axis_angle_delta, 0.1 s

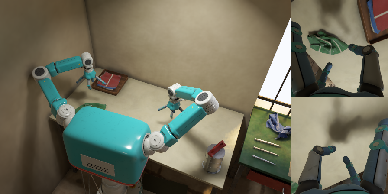R 426 -255 130, 0 -1 -100, -100 -4 0, 27, tips 0 -20 123, 96 0 109, 0 21 123, -96 0 109. L 439 334 197, -1 0 -100, 96 27 -1, 59, tips 0 36 123, 96 0 108, 0 -36 123, -96 0 108. Base. Camera -732 -487 1460, 66 24 -71, 34 -94 0

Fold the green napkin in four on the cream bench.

right position: 0.0 0.3 0.0; gripper: 2.7; thumb: 0.0 -0.1 0.0; index: 0.0 0.0 0.0; middle: 0.0 0.0 0.0; ring: 0.0 0.0 0.0
left position: 0.9 -1.0 0.0; rotation: 0.09 -0.10 -0.99 1.9; thumb: 0.0 0.0 0.0; index: 0.0 0.0 0.1; middle: 0.0 0.0 0.0; ring: 0.1 0.0 0.1
base: 0.0 -0.2 1.6
